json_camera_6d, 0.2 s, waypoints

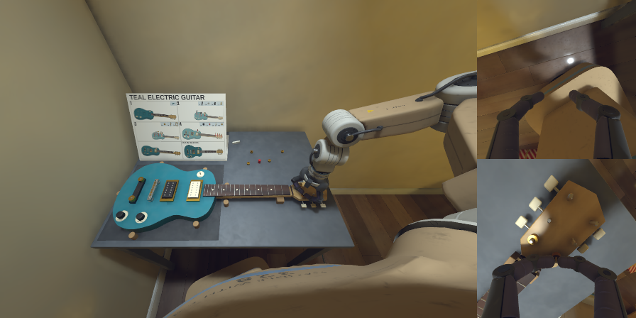R 244 137 600, 0 66 75, 65 57 -50, 3, tips 0 -10 126, 0 9 126. L -321 727 581, 0 66 75, 22 -73 64, 40, tips 0 28 146, 0 -28 147. Base. Head -20 49. Camera 1346, 0 -66 -75
{"right": {"position": [0.244, 0.137, 0.600], "rotation": [0.760, -0.491, 0.426, 0.650, 0.572, -0.501], "gripper": 0.003, "thumb": [0.000, -0.010, 0.126], "index": [0.000, 0.009, 0.126]}, "left": {"position": [-0.321, 0.727, 0.581], "rotation": [-0.976, -0.164, 0.145, 0.219, -0.734, 0.643], "gripper": 0.040, "thumb": [0.000, 0.028, 0.146], "index": [0.000, -0.028, 0.147]}, "base": [0.000, 0.000, 0.000], "head": [-0.351, 0.849]}

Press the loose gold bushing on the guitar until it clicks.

{"right": {"position": [0.246, 0.135, 0.597], "rotation": [0.761, -0.490, 0.425, 0.649, 0.570, -0.504], "gripper": 0.000, "thumb": [0.000, -0.009, 0.128], "index": [0.000, 0.005, 0.128]}, "left": {"position": [-0.321, 0.727, 0.580], "rotation": [-0.976, -0.165, 0.145, 0.219, -0.735, 0.642], "gripper": 0.040, "thumb": [0.000, 0.028, 0.146], "index": [0.000, -0.028, 0.146]}, "base": [0.000, 0.000, 0.000], "head": [-0.351, 0.849]}
